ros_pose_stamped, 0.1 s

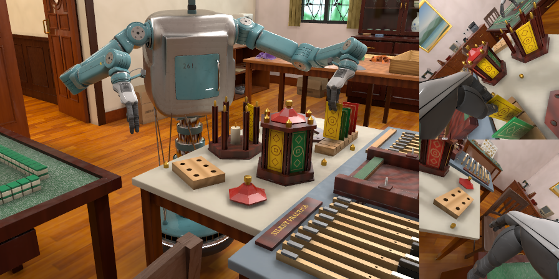R 474 -346 150, 0 0 -100, 100 0 0, 96, tips 15 -12 123, 21 106 124, 4 106 125. L 597 358 165, 0 0 -100, -51 86 0, 0, tips 15 -37 125, 21 -50 125, 4 -51 125. Base. Camera 1723 -533 544, -88 32 -34, 35 94 -1
right_pose: {position: {x: 0.4738, y: -0.3458, z: 0.1501}, orientation: {x: -0.707, y: -0.708, z: 0.001, w: 0.000}}
right_gripper: {position: 0.0960}
right_thumb: {thumb_x: 0.0150, thumb_y: -0.0120, thumb_z: 0.1231}
right_index: {index_x: 0.0212, index_y: 0.1056, index_z: 0.1243}
right_middle: {middle_x: 0.0040, middle_y: 0.1063, middle_z: 0.1253}
left_pose: {position: {x: 0.5966, y: 0.3583, z: 0.1652}, orientation: {x: -0.264, y: 0.965, z: -0.001, w: 0.001}}
left_gripper: {position: 0.0000}
left_thumb: {thumb_x: 0.0149, thumb_y: -0.0367, thumb_z: 0.1246}
left_index: {index_x: 0.0211, index_y: -0.0496, index_z: 0.1253}
left_middle: {middle_x: 0.0038, middle_y: -0.0515, middle_z: 0.1251}
base: {forward: 0.0000, left: 0.0000, turn_left: 0.000}

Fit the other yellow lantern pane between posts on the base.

right_pose: {position: {x: 0.4738, y: -0.3459, z: 0.1498}, orientation: {x: -0.707, y: -0.707, z: 0.001, w: 0.000}}
left_pose: {position: {x: 0.5920, y: 0.3432, z: 0.2122}, orientation: {x: -0.255, y: 0.967, z: -0.001, w: 0.001}}
left_thumb: {thumb_x: 0.0160, thumb_y: -0.0474, thumb_z: 0.1215}
left_index: {index_x: 0.0201, index_y: -0.0476, index_z: 0.1233}
left_middle: {middle_x: 0.0039, middle_y: -0.0489, middle_z: 0.1240}
base: {forward: 0.0000, left: -0.0001, turn_left: 0.000}
